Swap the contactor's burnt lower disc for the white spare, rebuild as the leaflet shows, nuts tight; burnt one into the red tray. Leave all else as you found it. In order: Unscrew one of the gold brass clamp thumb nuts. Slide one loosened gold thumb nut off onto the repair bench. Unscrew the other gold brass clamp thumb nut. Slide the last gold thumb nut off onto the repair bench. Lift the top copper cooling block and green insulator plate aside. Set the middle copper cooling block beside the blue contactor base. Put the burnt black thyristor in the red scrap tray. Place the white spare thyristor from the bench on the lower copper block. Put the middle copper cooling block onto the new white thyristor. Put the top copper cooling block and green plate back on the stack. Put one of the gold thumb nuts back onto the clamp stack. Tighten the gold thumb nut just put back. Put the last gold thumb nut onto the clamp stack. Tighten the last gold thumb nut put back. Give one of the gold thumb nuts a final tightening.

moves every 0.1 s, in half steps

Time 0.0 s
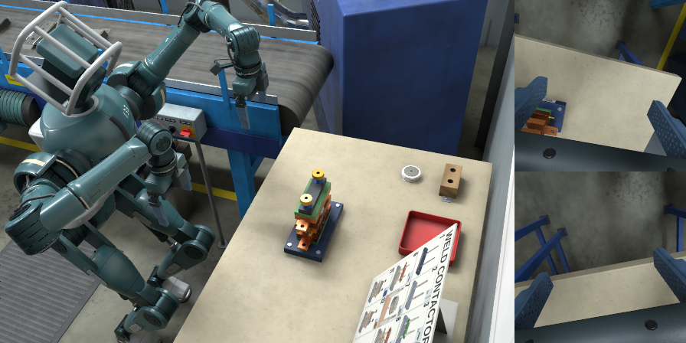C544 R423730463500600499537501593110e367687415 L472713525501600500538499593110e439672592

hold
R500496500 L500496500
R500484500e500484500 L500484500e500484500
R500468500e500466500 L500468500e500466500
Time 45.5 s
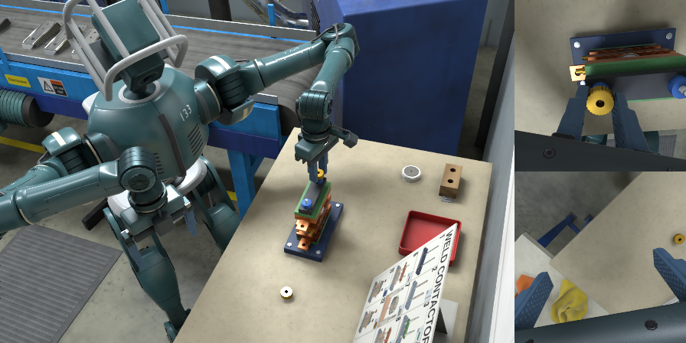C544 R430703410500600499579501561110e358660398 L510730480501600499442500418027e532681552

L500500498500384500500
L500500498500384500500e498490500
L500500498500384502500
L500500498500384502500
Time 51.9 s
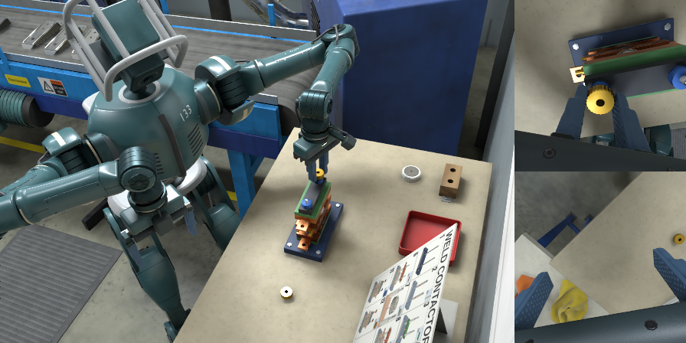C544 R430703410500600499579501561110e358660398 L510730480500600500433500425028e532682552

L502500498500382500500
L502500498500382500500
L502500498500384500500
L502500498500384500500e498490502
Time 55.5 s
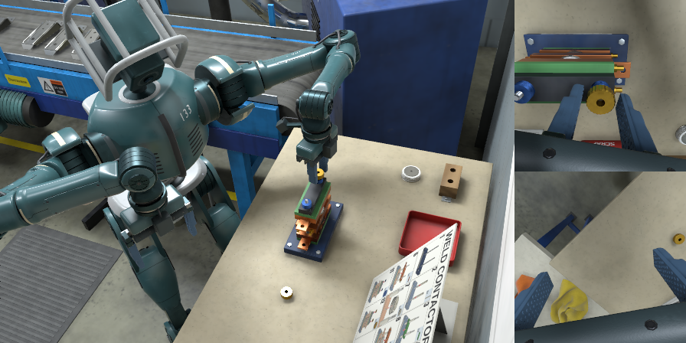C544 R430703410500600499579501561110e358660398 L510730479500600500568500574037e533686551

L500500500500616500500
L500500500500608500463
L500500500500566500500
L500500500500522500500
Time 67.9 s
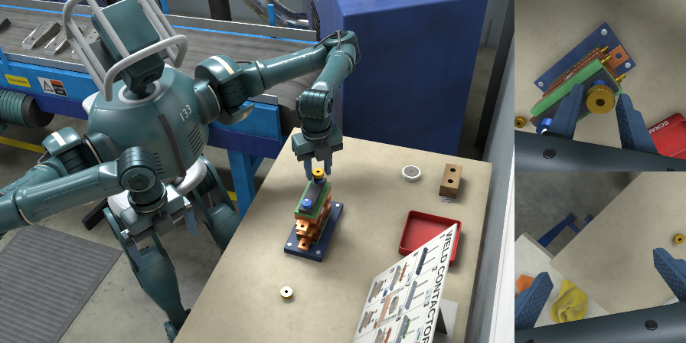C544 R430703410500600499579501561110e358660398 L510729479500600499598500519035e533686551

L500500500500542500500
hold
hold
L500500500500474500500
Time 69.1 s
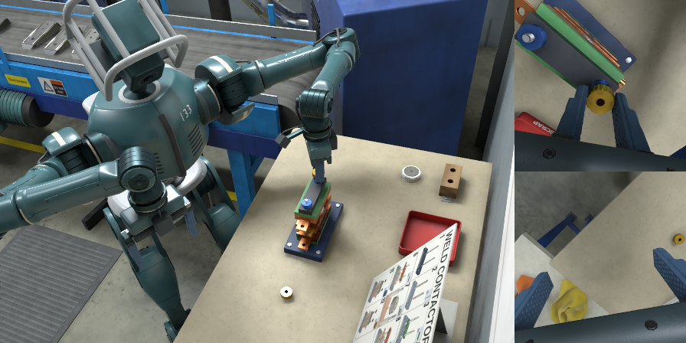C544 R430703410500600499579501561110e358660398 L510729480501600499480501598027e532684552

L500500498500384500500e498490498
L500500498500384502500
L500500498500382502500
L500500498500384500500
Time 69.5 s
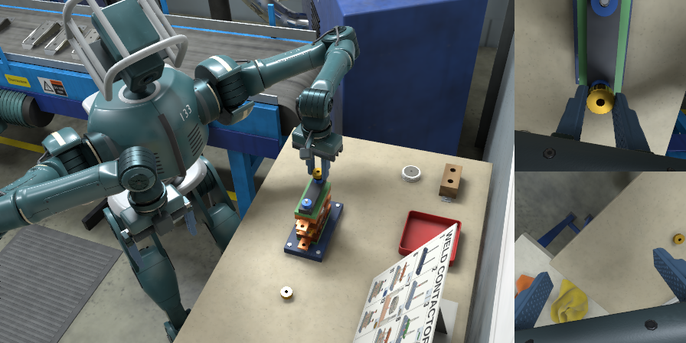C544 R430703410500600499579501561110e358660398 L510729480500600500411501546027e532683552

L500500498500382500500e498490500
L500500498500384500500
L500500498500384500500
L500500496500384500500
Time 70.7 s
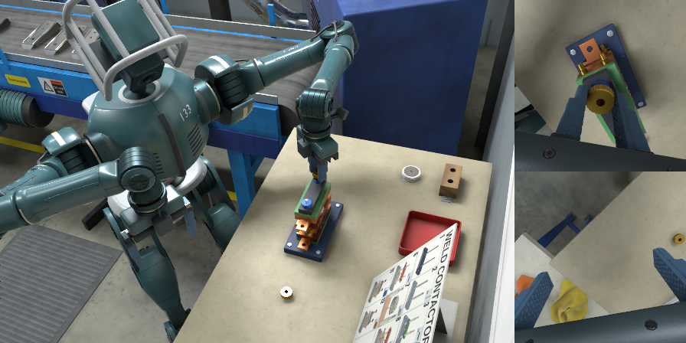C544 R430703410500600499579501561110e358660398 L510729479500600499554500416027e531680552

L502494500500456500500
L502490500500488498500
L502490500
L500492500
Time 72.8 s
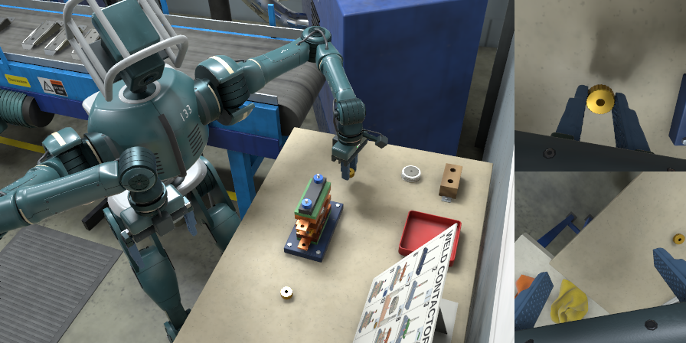C544 R431702410500600499579501561110e358661398 L534763511500600500436500423027e517700585

L506544508500520500500
L502530502500506500500
L500514500
L500504500
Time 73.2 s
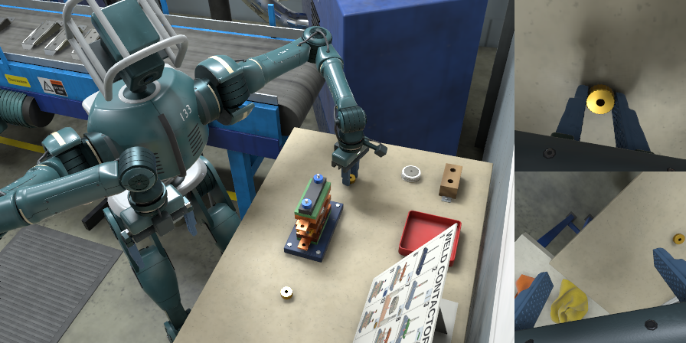C544 R430703410500600499579501561110e358660398 L534768512500600500432500427027e518700584

hold
hold
L500502500500500500514
hold
hold
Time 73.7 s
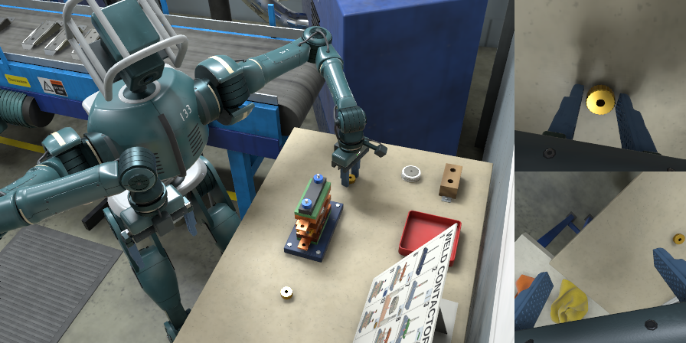C544 R430703410500600499579501561110e358660398 L534769512500600500432500427041e518700584

hold
L500496500
L500486500
L498472498500502500500
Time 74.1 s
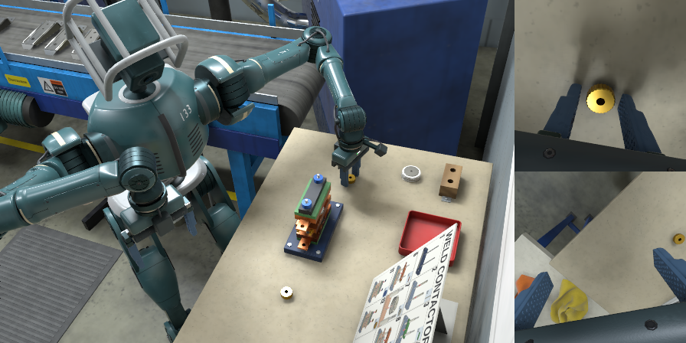C544 R431703410500600499579501561110e358660398 L534767512500600500432500427041e517700585

L498452496500510500500
L494434492500526500526
L486420480500550500500
L479414468500568502500
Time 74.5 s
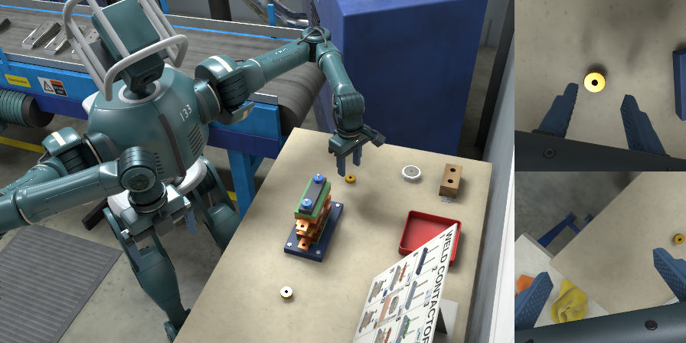C544 R430703410500600499579501561110e358660398 L533754509501600500418500442052e518700584

L471420455500574502500
L465426445500574500500
L459434439500574500500
L455440435500574500500e531448433
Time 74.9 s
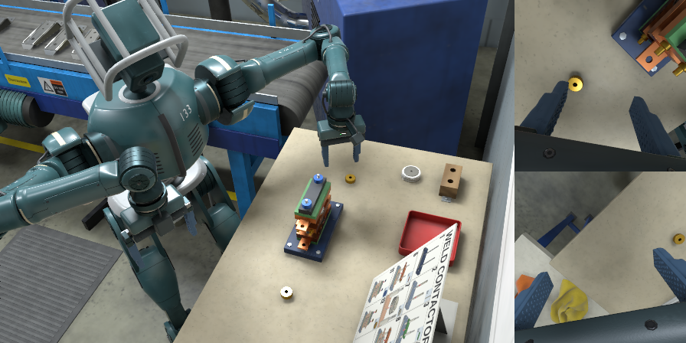C544 R430703410500600499579501561110e358660398 L525737498500600500400500496067e525693573

L453446431500572500500e529448426
L451452429500560500500e523446420
L447462427500534502500
L451468427498514502500
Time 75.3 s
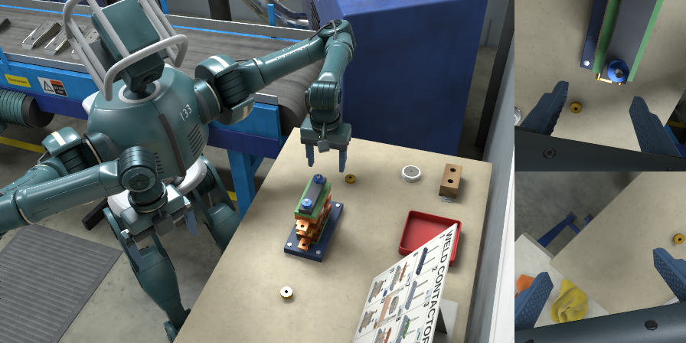C544 R431703410500600499579501561110e358660398 L515726482501600500407500538067e531681556

L455478433
L463490445500500500500
L475504464
L486512480
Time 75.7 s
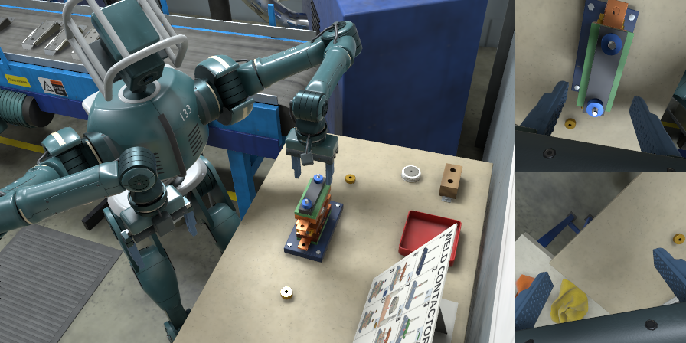C544 R430703410500600499579501561110e358660398 L506724470500600500408500540067e532675541

L496518492
L500518498
hold
hold
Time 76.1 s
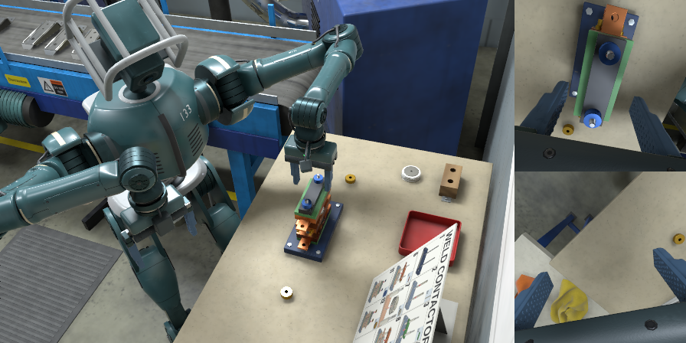C544 R431703410500600499579501561110e358660398 L506727469500600500408500539067e532676540

hold
L500508502
L500520502
L500538500e502508500
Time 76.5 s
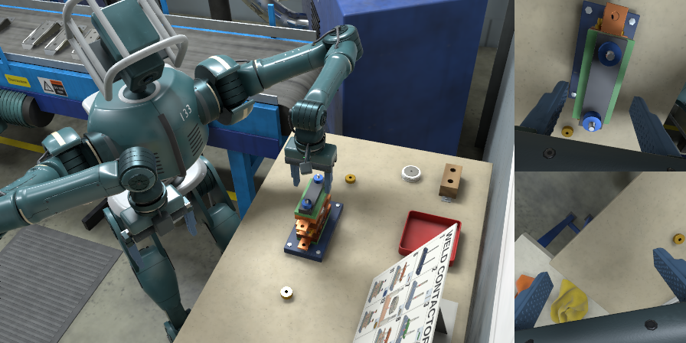C544 R430703410500600499579501561110e358660398 L506730470500600500408500539067e532677541

L500552500498498500500e502512500
L500552500
L500548500
L500536502
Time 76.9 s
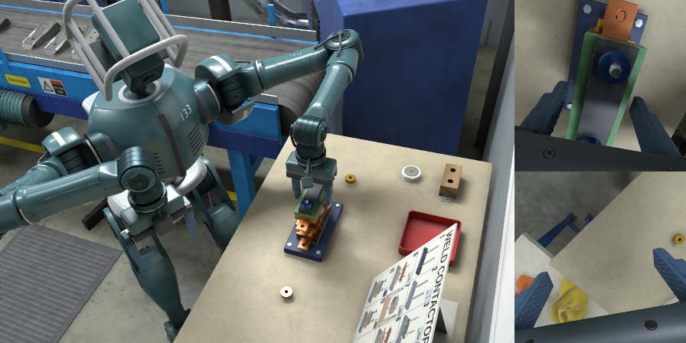C544 R430703410500600499579501561110e358660398 L506741470500600499408500539067e533680540

L500522500
L500510500
hold
hold
L500500500500500500460
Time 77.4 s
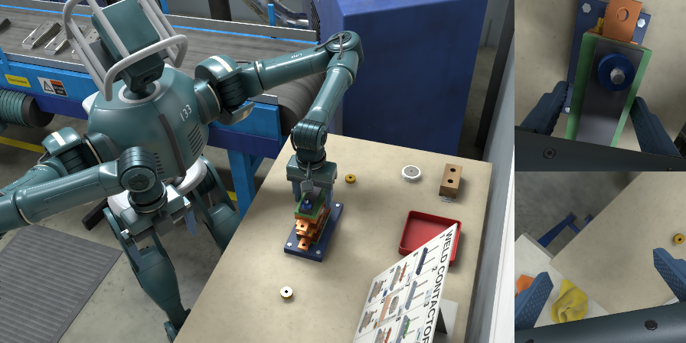C544 R430703410500600499579501561110e358660398 L506743470500600499408500539067e533681540

L500500500500500500460
L500500500500500500460
L500500500500500500460
L498498500500500500490
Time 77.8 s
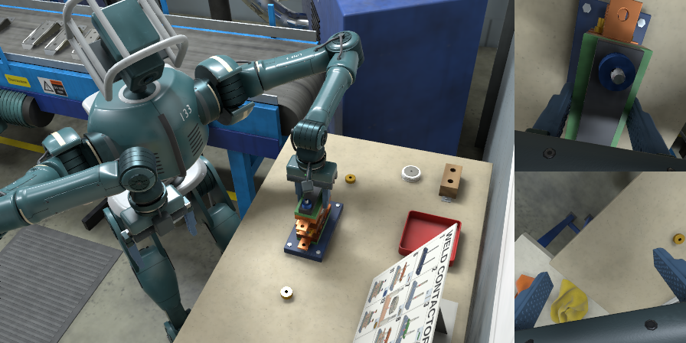C544 R431703410500600499579501561110e358660398 L506743470500600499408500539054e533681540

L498494500502502498490
L500486500502502498490
L500470500
L500454498498500500500
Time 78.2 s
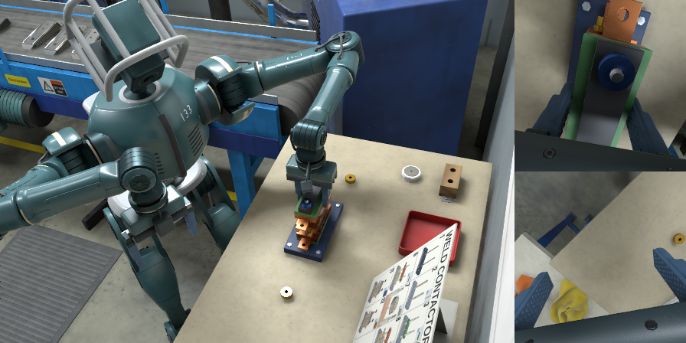C544 R431703410500600499579501561110e358660398 L506742470501600500408500539054e533680540

L498446498
L498438500
L500438500
L500450500
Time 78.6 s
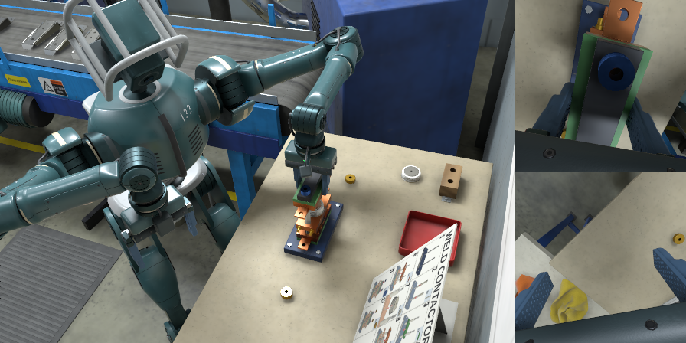C544 R431703410500600499579501561110e358660398 L506730470501600500408501539054e532677541

L498464500e496484500
L498476498e496486500
L500484500e498494500
Le500500500
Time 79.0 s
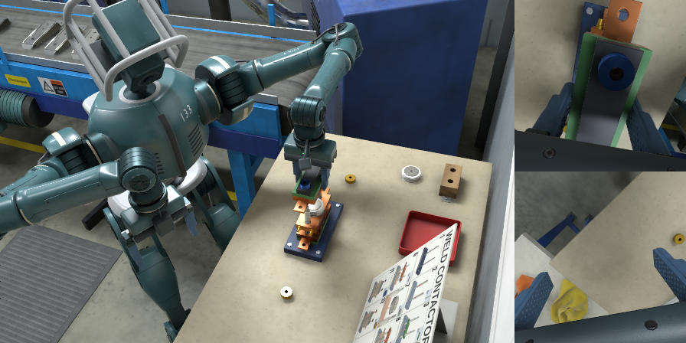C544 R431703410500600499579501561110e358660398 L506726470501600500408501540054e532675541

L500492500
hold
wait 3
L496490500
hold
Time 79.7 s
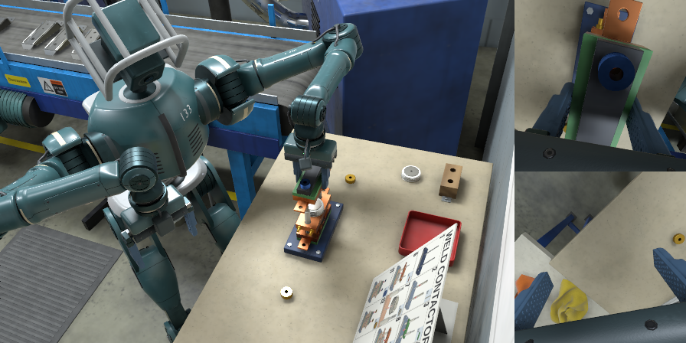C544 R431703410500600499579501561110e358660398 L506726470501600500408501539054e532675540

hold
hold
L504486500
L510480496
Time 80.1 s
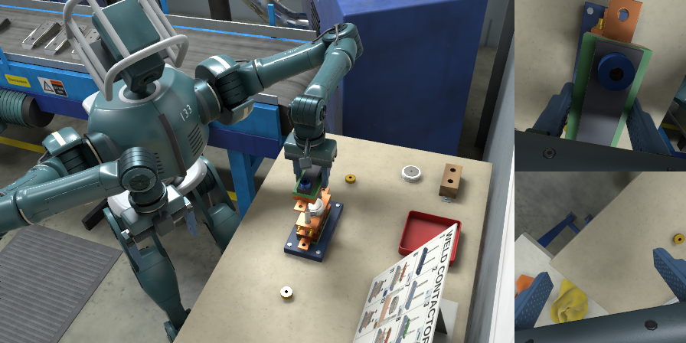C544 R431703410500600499579501561110e358660398 L506725469501600500408501539054e532675540

L524480488
L540488483e500498498
L556504477e502506494
L564520473e502508488
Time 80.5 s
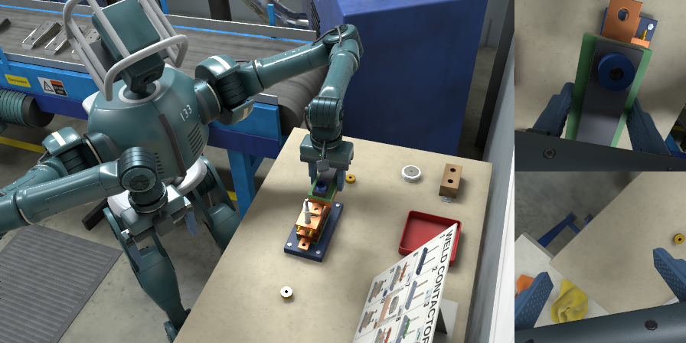C544 R431703410500600499579501561110e358660398 L516726465500600500408500539054e532676539

L562538473e504514488
L556550475e506522488
L548562479e506524484
L538568483e504522484
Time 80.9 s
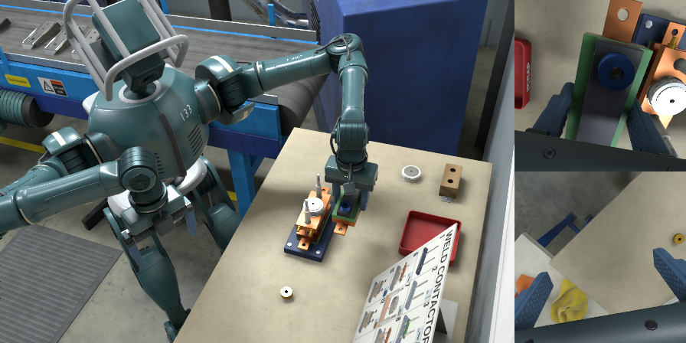C544 R431703410500600499579501561110e358660398 L529740460500600500408500539054e533680536

L528572488e504524486
L520574492e504528486
L514574494e504528488
L508570496e502524484
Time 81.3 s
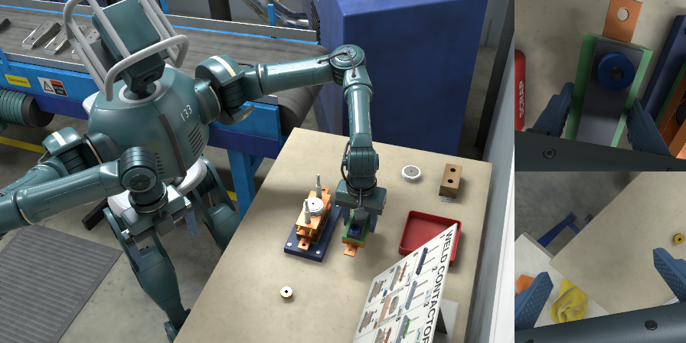C544 R431703410500600499579501561110e358660398 L533758458500600500408500539054e535687533

L502558498e502522490
L498542500e502520494
L498524500498498500500e500508492
L498514500
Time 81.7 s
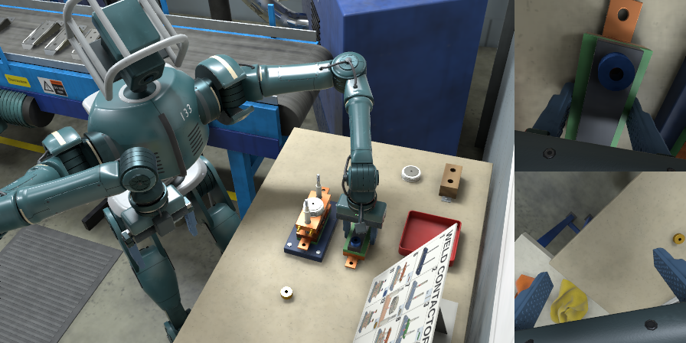C544 R431703410500600499579501561110e358660398 L534768458500600499408500539054e535691531

hold
L498494500
hold
hold
L498500500500500500514
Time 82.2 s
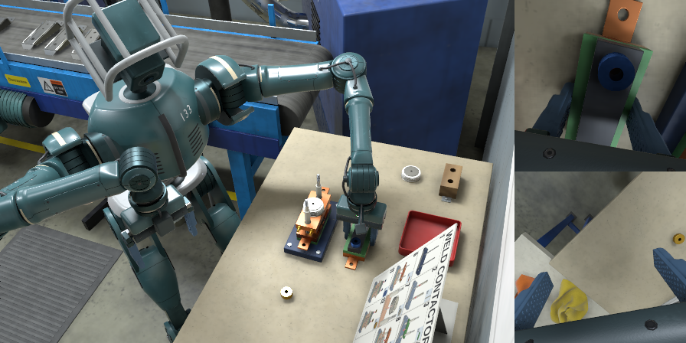C544 R431703410500600499579501561110e358660398 L534769458500600499408500539054e535691531

hold
hold
hold
L500498502
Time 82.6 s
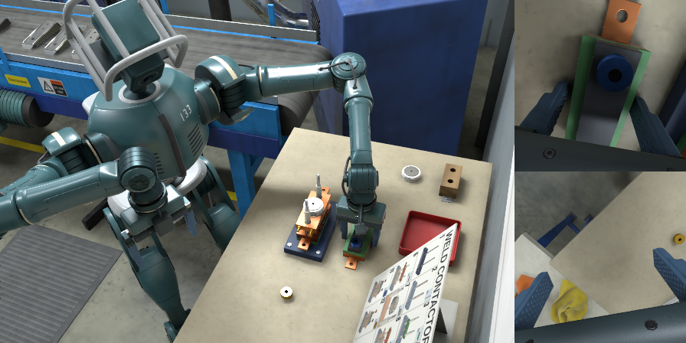C544 R431703410500600499579501561110e358660398 L533768458500600499408500539068e535691531

L500486502
L500462502
L498438502502500500500
L492420504504500498500
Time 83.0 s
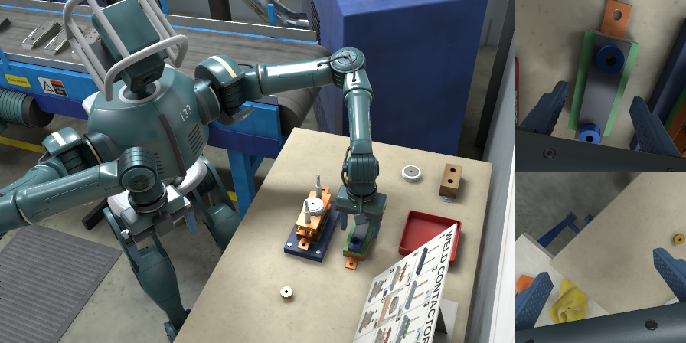C544 R431703410500600499579501561110e358660398 L533758458500600500408500539068e535688532

L480408508506500498500
L464410515508500498500e494458506
L446420523508500496500
L431444531508500496500
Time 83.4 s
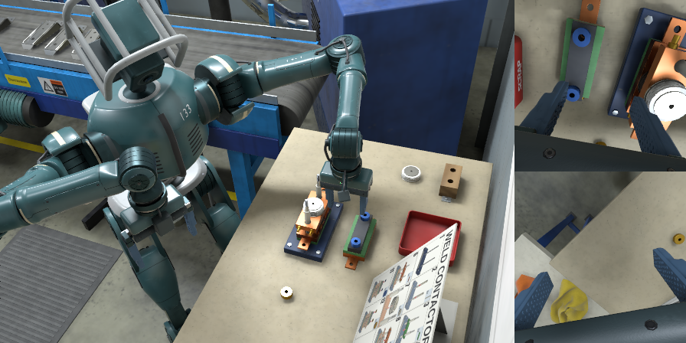C544 R430703410500600499579501561110e358660398 L524740462503600505408501539068e533680534

L419466535508500498500
L419486535508500498500
L431506529
L452524519504500500500
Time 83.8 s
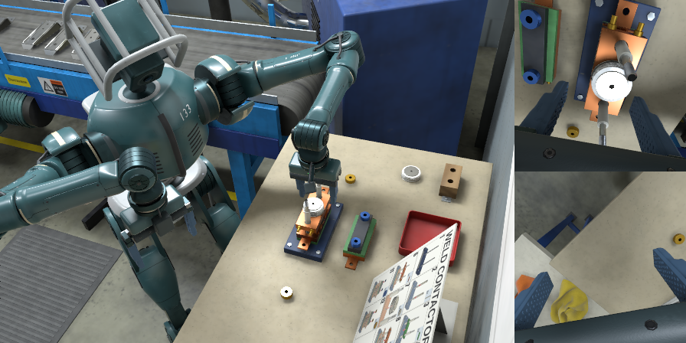C544 R430703410500600499579501561110e358660398 L508738469505599509408501539068e533678534

L476536510
L492546504e502510494
L500552502e502512494
L500548500
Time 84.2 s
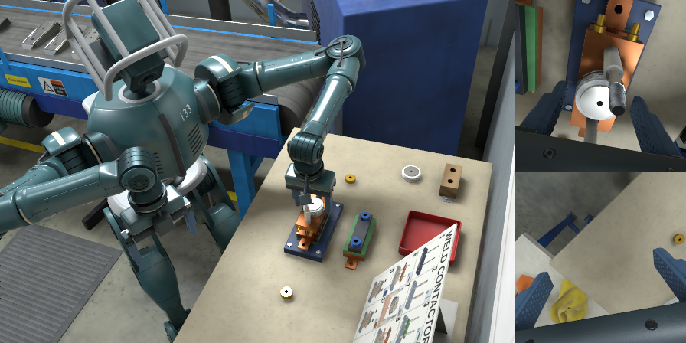C544 R430703410500600499579501561110e358660398 L506748470505599510408500539068e533680533

L500536500
L500520500
L500506500
L500502500
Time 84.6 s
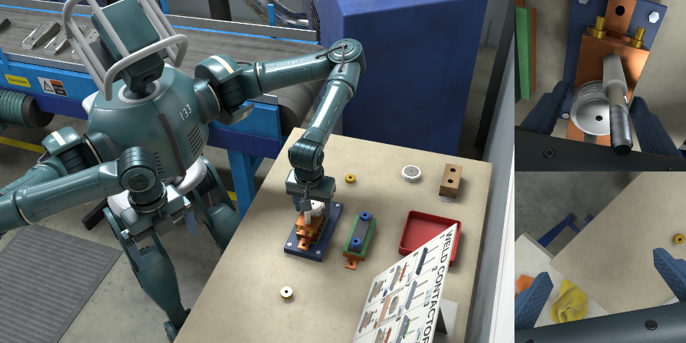C544 R430703410500600499579501561110e358660398 L506752470505599510408500539068e534682532

hold
hold
hold
L500500500500500500460
L500500500500500500460
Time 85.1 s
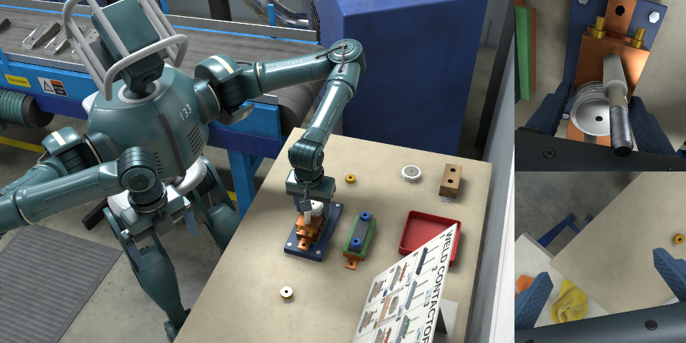C544 R430703410500600499579501561110e358660398 L506752470505599510408500539058e534682532

L500500500500500500460
L500500500500500500460
L500498500500500500490
L500492500500500500490
L500482500500502500490
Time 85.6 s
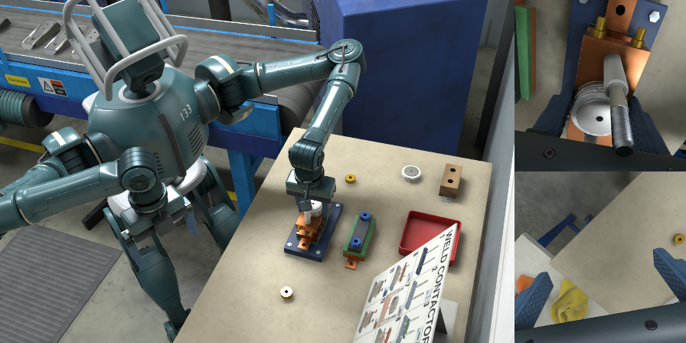C544 R431703410500600499579501561110e358660398 L506752470504599510408500539053e534682532

L500462498
L500448498
L500438498
L498438500
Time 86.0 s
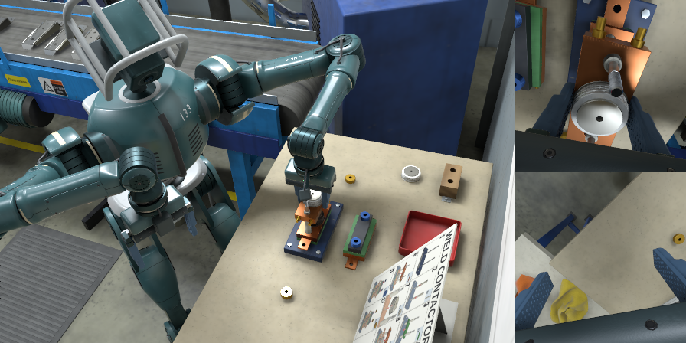C544 R431703410500600499579501561110e358660398 L506742470505599510408500540053e533679533

L498440500
L500442498
L500444498e492474502
L498448500e492474504
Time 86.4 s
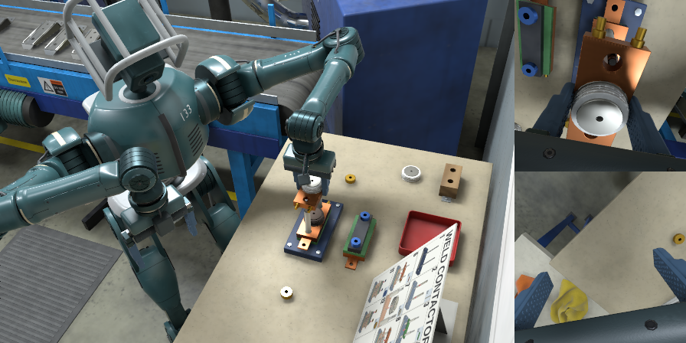C544 R431703410500600499579501561110e358660398 L506730470505599510408500540053e532675534

L498460500
L500472500
L500484500
hold
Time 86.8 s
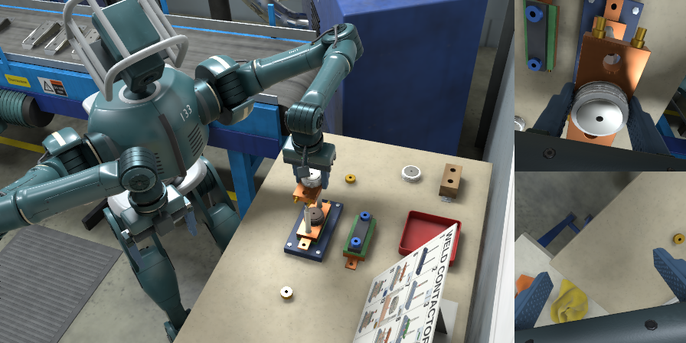C544 R431703410500600499579501561110e358660398 L506726470505599510408500540053e531672535

hold
hold
L494492496
L486488492500498500500
L472484484
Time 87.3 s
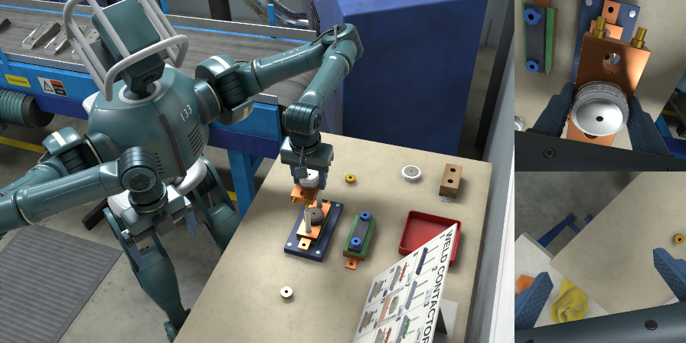C544 R431703410500600499579501561110e358660398 L504725468505599510408500539053e531672533

L460480477
L445482469
L435486463
L431494459e475476432
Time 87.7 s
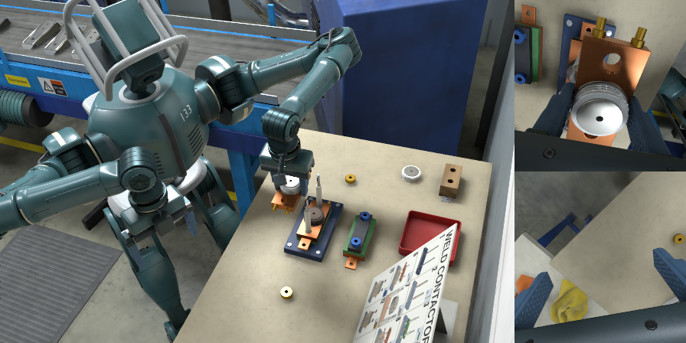C544 R431703410500600499579501561110e358660398 L491723461505599510408500539053e528668522

L431506459e473480432
L435522461e475492434
L441536465e477502436
L450550471e479512442
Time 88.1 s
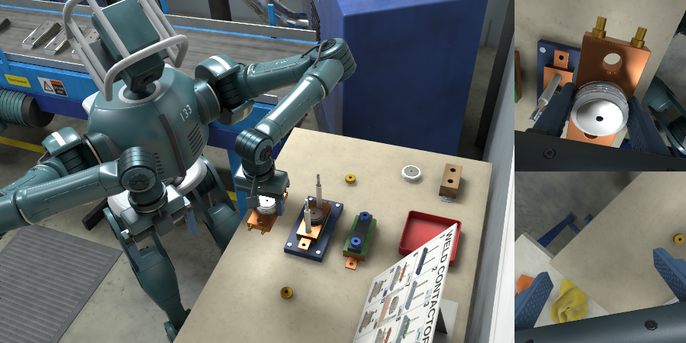C544 R431703410500600499579501561110e358660398 L478730453505599510408500539053e523666507

L458558475e481518448
L466566479e485526454
L474572484e489528460
L482576490500500498500
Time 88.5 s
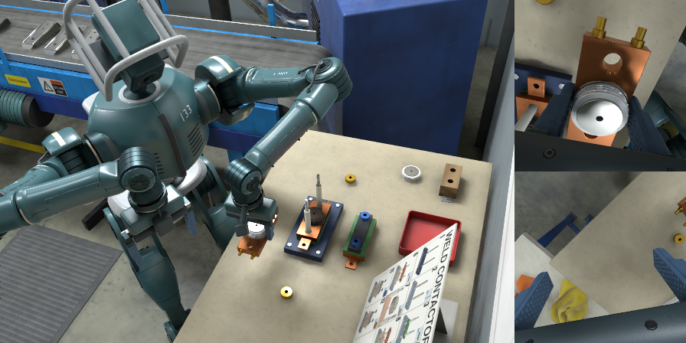C544 R431703410500600499579501561110e358660398 L471746448504599510408500539053e520671496

L488574494
L492572496
L496566498
L498554500
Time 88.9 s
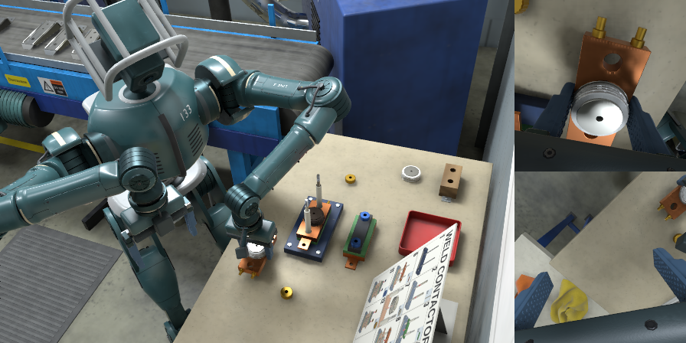C544 R431703410500600499579501561110e358660398 L469763447505599510408501539053e519680490

L500538500
L500524500
L500514500
hold
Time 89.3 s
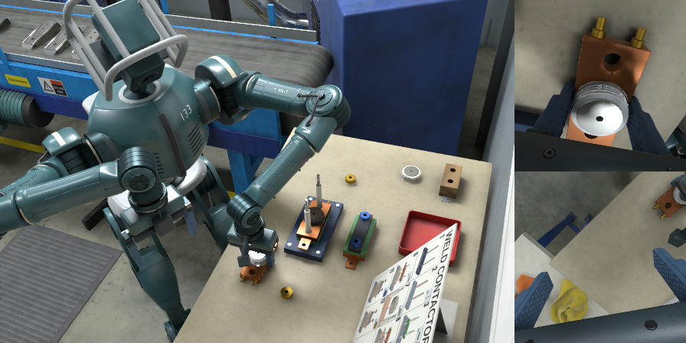C544 R431703410500600499579501561110e358660398 L469769447505599510408501539053e518684488

hold
hold
L500500502500500500514
hold
hold
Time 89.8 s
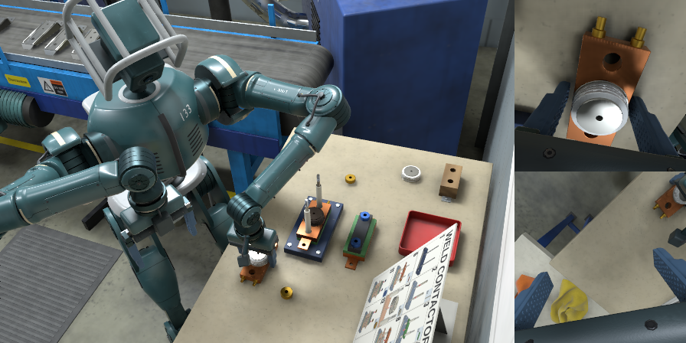C544 R430703410500600499579501561110e358660398 L469769447505599510408501539067e518685489

L500502500
L500496500
L498484502
L500464502
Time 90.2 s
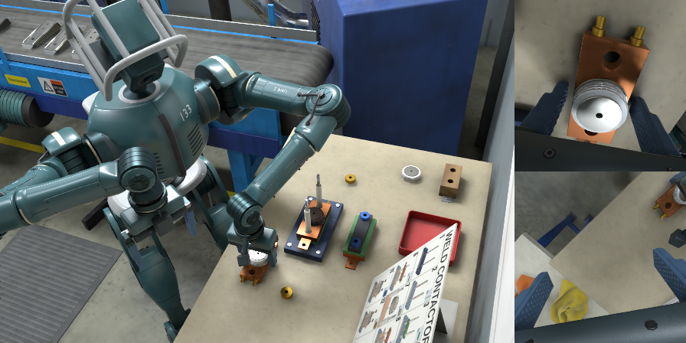C544 R430703410500600499579501561110e358660398 L469767447505599510408501539067e518684489

L502440500
L508420504500500500497
L516406508e509446536
L526400516
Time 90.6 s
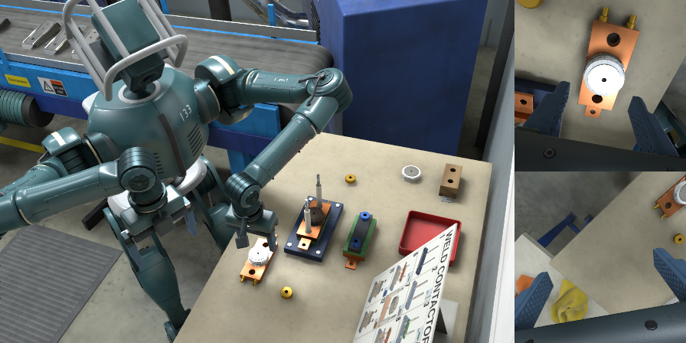C544 R430703410500600499579501561110e358660398 L471751448505599510408501539064e520675494

L534402521
L542406527
L549414531
L559424535
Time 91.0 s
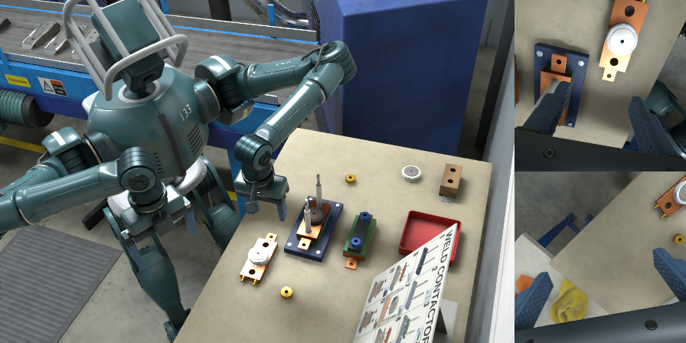C544 R430703410500600499579501561110e358660398 L480730454505599510408501539064e524667508

L567434541
L567454541e519496574
L563478537e517506566
L557508533e517518554
